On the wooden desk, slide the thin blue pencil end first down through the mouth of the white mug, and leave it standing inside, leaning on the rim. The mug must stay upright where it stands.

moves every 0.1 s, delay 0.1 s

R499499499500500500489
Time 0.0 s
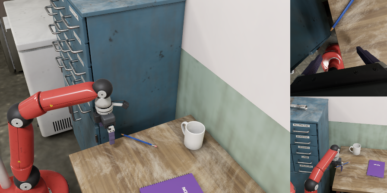C537 R461714470500600500544500410110e379684466

R503497499500503499500
R510495498500507498478
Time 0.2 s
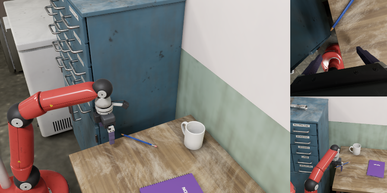C537 R461714470500600500543500410102e379684466

R517493497500512497500
R523493496500515496489
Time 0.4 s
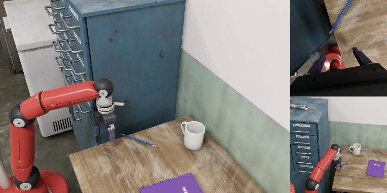C537 R464713470502600500537499407087e380684466

R527493496500517496500
R530495496500517496489
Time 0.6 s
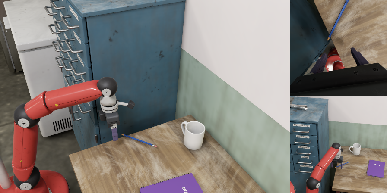C537 R471711469505600499522498402076e388686467

R532497496500517496500
R532498496500517496489
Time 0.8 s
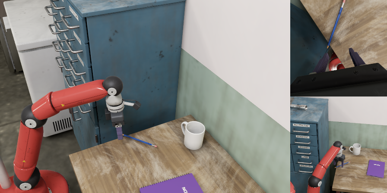C537 R478710468508600498509497400065e394688468

R532499496500517495500
R531501496500516495488
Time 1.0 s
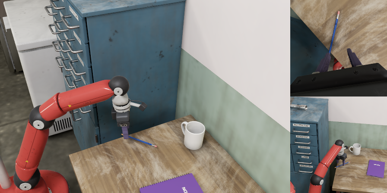C537 R485710468511599497496497400054e401691469

R530503495500516495500
R529505495500517496500
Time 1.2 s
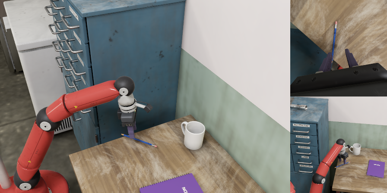C537 R490710467513599496487497401042e404692469

R526506496500517496500
R524507497500517495500
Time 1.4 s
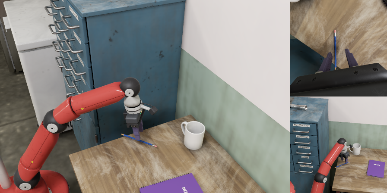C537 R498712466515599493471498404042e413697470

R519507497500514496500
R514508498500510497500
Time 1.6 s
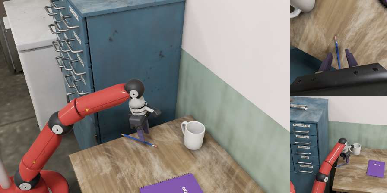C537 R502714466517598492462499407042e415698470

R509506498500506498500
R503503499
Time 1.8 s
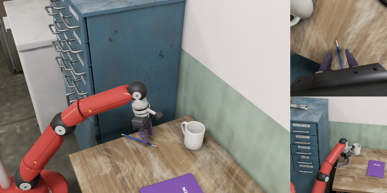C537 R505715465518598491456500410042e417700471

hold
hold
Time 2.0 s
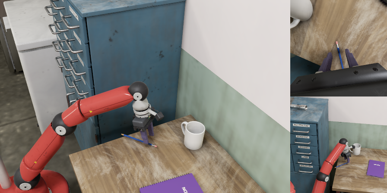C537 R505716465518598491455500411042e418700471

hold
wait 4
R499506500
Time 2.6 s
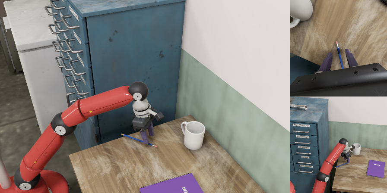C537 R505716465519598491456500410042e417700471

R500514501
R500515501
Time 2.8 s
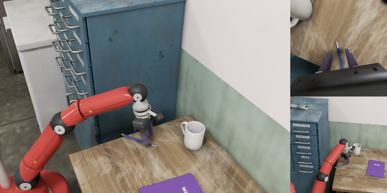C537 R505718465518598491456500410042e417699471

R499511500
R499508500
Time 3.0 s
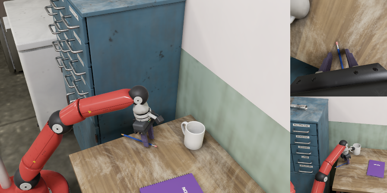C537 R505722465518598491456500410042e414698471

R499505500
hold
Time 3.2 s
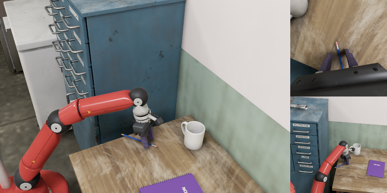C537 R505723465518598491456500410042e413697472

hold
R500499499
R500499499501500500460
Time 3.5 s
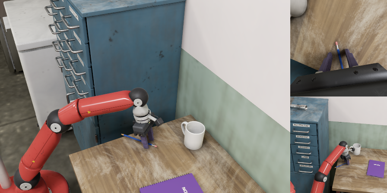C537 R505723465519598491456500410042e413697472

R499500499501500500460
R499499500500500500462
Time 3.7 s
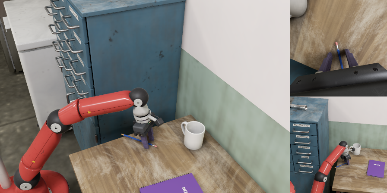C537 R505723465518598491456500410030e413697471

hold
hold
